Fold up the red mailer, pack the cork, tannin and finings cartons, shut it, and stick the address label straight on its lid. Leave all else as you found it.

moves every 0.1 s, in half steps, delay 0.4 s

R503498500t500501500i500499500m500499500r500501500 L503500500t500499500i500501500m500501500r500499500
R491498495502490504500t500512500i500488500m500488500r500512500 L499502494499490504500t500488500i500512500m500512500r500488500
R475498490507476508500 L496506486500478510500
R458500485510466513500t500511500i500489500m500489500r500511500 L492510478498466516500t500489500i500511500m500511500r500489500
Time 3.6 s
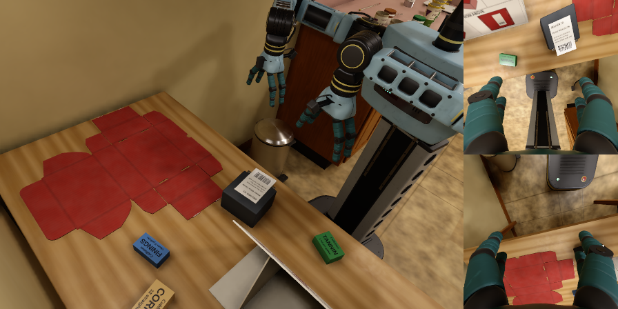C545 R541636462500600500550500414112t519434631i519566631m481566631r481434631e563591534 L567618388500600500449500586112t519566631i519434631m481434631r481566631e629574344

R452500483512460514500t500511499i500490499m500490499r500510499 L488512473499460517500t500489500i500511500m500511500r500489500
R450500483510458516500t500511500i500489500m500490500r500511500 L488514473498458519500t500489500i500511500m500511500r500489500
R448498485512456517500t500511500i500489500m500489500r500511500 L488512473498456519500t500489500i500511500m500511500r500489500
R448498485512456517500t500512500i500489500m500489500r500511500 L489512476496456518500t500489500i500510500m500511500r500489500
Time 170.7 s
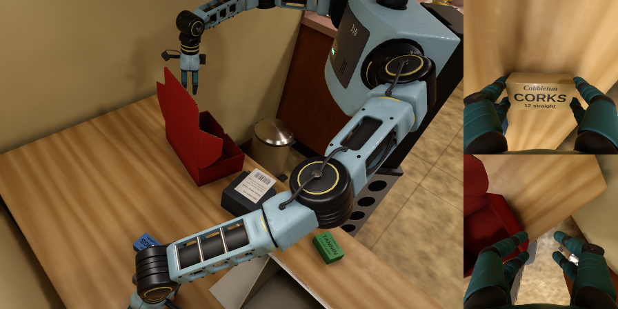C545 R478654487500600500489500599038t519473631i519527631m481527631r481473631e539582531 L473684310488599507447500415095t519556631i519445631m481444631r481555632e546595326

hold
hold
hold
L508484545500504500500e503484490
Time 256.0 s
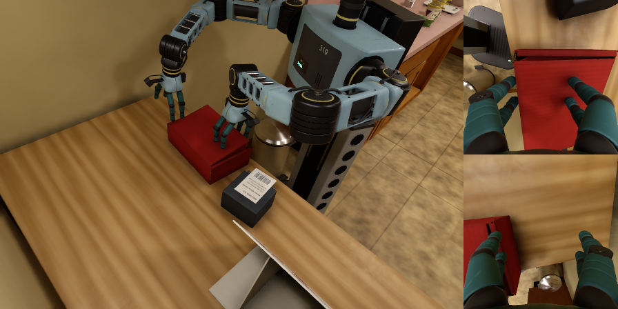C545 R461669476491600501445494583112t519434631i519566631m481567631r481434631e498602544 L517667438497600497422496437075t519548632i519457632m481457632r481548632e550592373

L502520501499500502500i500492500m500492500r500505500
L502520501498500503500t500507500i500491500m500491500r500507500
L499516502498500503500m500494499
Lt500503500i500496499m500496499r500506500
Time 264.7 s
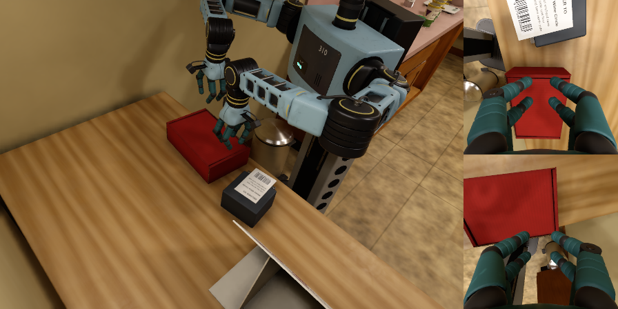C545 R497645464495600508448491585032t519476631i519523631m481524631r481476631e496592537 L515653419500600500422500438025t519521631i519480631m481479631r481521631e563587360

hold
hold
R500500500
hold
hold
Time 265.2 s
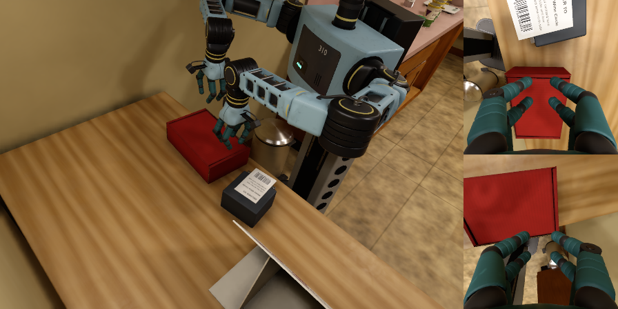C545 R497645465495600508448491585032t519476631i519523631m481524631r481476631e496592537 L515653419500600500422500438025t519521631i519480631m481479631r481521631e563587360

hold
B498499502
B490495510
B481490519
B479488521
B486492513
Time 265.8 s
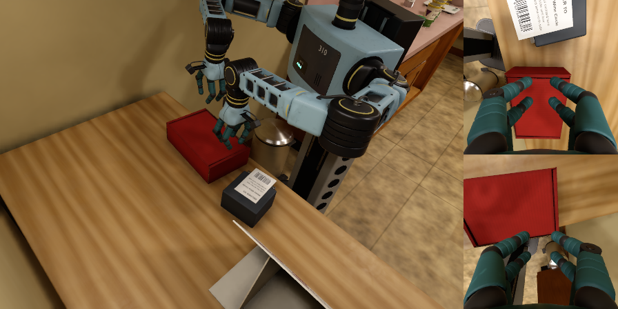C545 R497646464495600508448491585032t519476631i519523631m481524631r481476631e496592537 L515653419500600500422500438025t519521631i519480631m481479631r481521631e563587360

hold
B500500500
B500500501
B498499503
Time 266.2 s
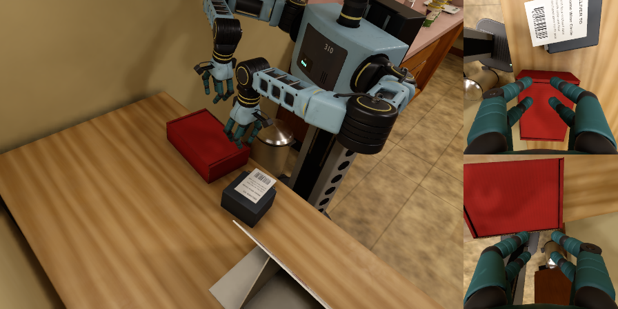C545 R503645466494600507444491582032t519476631i519523631m481524631r481476631e498592537 L524653421500600500425500434026t519521631i519480631m481479631r481521631e573587364

B496498504
B495497504
B495497505
B494497506
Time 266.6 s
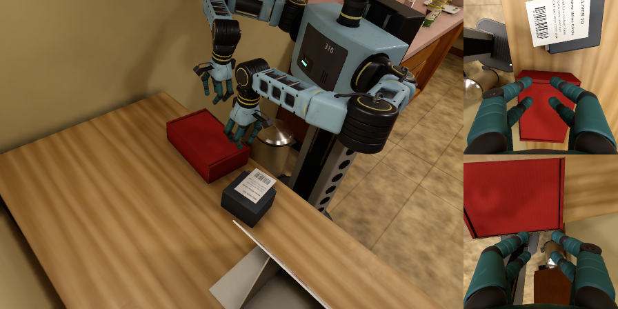C545 R502646465495600508443491582032t519476631i519523631m481524631r481476631e498592538 L523654420501600500425501433026t519521631i519480631m481479631r481521631e574587365

B494497506
B493496507
B492496508
B492496508
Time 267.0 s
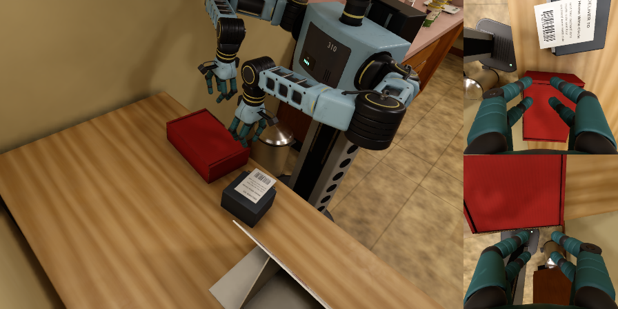C545 R505645466495600507442491581032t519476631i519523631m481524631r481476631e499592538 L526653422500600500426500432026t519521631i519480631m481479631r481521631e577587366

B492496508
B491495509
B490495509
B490495509
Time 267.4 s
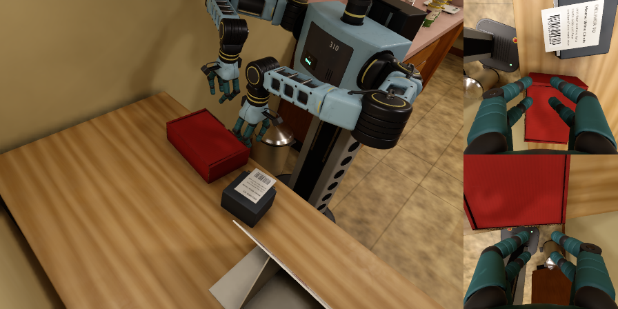C545 R507646467495600507441491580032t519476631i519523631m481524631r481476631e500592538 L530653423500600500428500431026t519521631i519480631m481479631r481521631e582587368

B491495509
B491495510
B490495510
B490494510
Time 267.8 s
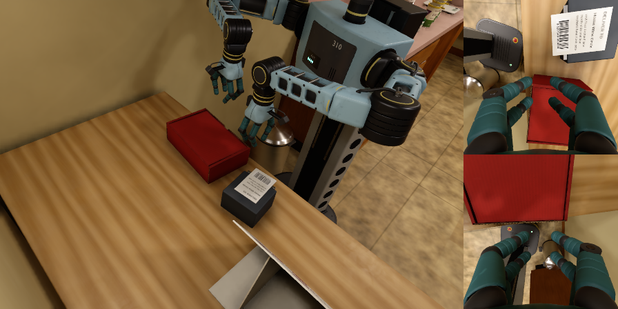C545 R510646467494600507439491578032t519476631i519523631m481524631r481476631e501592539 L534653424500600500430500429026t519521631i519480631m481479631r481521631e587587371

B491494509
B491495509
B491496509
B491496509
